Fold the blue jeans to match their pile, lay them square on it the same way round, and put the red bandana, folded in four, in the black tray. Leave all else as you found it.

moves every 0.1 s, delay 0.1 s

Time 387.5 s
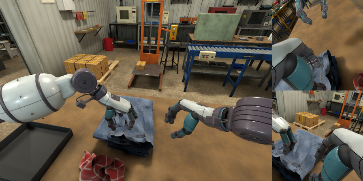C533 R534595335455589510490484598042t521527653i530589654m506589654e661557244 L485613350501600494401500488046t521475654i530409655m506409655e359573301 E511533

L502527500
L501524499
L500515500
hold
hold
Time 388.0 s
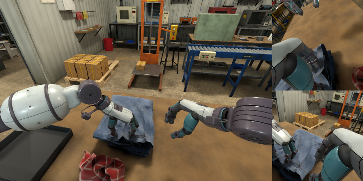C533 R534595335455589510490484598042t521527653i530589654m506589654e661557244 L486624350501600495401500490046t521475654i530409655m506409655e360577301 E511533

hold
hold
Lt500496500i500504500m500503500
Lt500493500i500506500m500505500
Li500506500m500505500
Lt500494500i500506500m500505500
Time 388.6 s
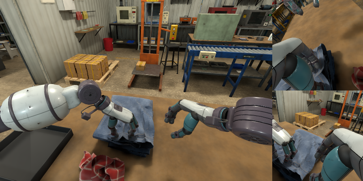C533 R534595335455589510490484598042t521527653i530589654m506589654e661557244 L486624350501600495401500490038t521471654i530413655m506412655e360577300 E511533

Lt500495500i500506500m500505500
Lt500495500i500506500m500505500
Lt500495500i500506500m500505500
Lt500494500i500506500m500505500
Lt500494500i500507500m500505500
